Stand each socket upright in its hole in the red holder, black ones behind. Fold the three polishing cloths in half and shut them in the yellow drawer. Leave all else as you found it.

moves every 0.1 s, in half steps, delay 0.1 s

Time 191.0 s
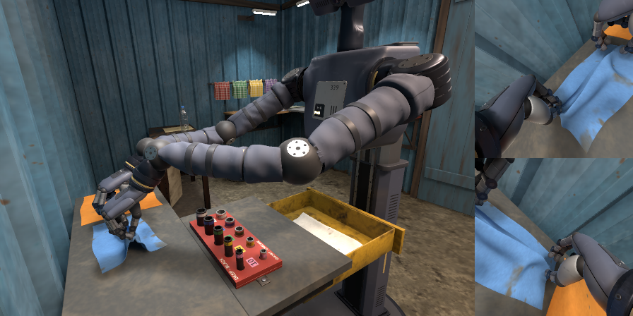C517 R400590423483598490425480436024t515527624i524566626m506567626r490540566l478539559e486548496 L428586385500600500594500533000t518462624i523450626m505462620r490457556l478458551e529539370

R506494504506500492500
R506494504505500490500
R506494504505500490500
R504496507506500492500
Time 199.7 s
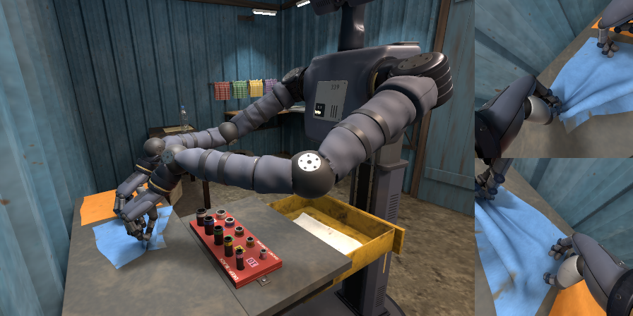C517 R413597431500600499424499435034t515520624i524570626m506568625r490540566l478539559e488550502 L435591390499600500594501533000t518462624i523450626m505462620r490457556l478458551e533545367

Rt500501500m500495500
Rm500495500 L500500500
Rm500495500
Rt500505500i500499500m500498499
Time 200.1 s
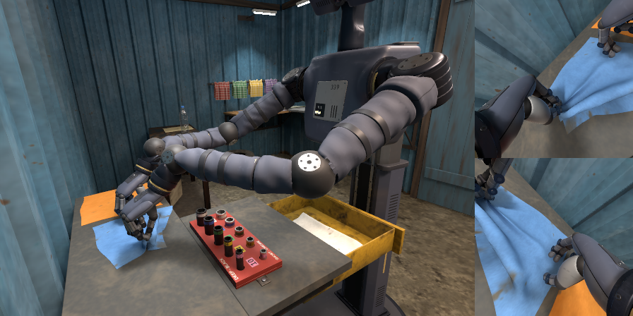C517 R412597431499600499424499435031t515519624i523567625m507564626r490540566l478539559e488550502 L435591390499600500594501533000t518462624i523450626m505462620r490457556l478458551e533545366

Rt501514498i500495499m499494497r500500498l501500499
Rt502522495i499491498m499491496r500500497l501500497
R501514502t502524494i499490497m499490496
Rt502522494i499493498r500500497
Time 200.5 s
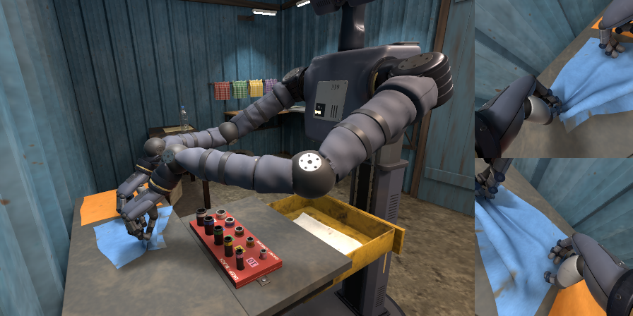C517 R413598431500600500424500435016t515527623i523560624m506556623r490540564l479539557e488550503 L436591391499600500594501533000t518462624i523450626m505462620r490457556l478458551e533545366

Rt501516496i500495499m500495499r500500497l501501498
Ri500497500l501501498
Ri500497500m500496500r500500497l500500498
Rt500509497i500496499m500495499l500500498
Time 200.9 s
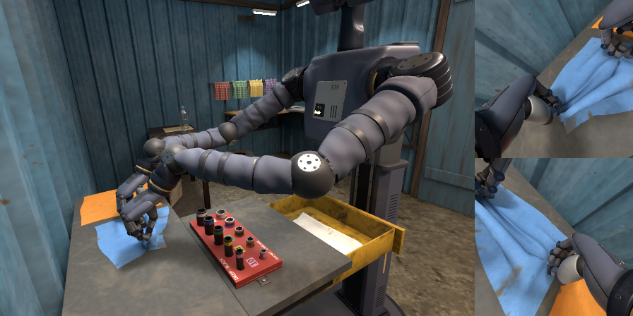C517 R413598431500600499424499435000t517539621i523555623m506552622r490540561l479540555e488550503 L435591390499600500594500533000t518462624i523450626m505462620r490457556l478458551e533545366

Rt500510497i499495499m500494499r500501497l500500498
Ri499495499m500493499l500501498
Rt500512496i499495499m500493498r500501498
Rt501513495i499494498m500493497r500501498l500501499
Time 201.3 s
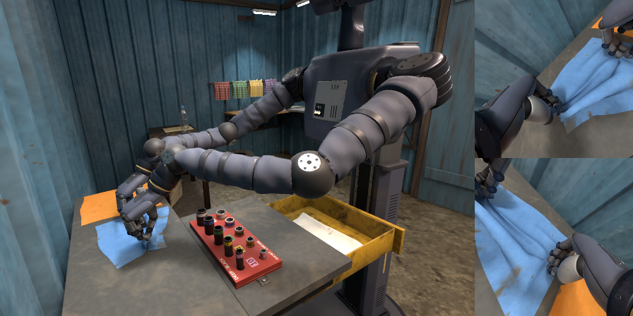C517 R412598431499600499424499435000t517538622i522554623m506551623r490541558l479540552e488550503 L435591390499600500594500533000t518462624i523450626m505462620r490457556l478458551e533545366

Rt501514495i499493498m499492497l500501499
R504510499
R504508499r499501499
R504506501
R503502501t501515494r499501499
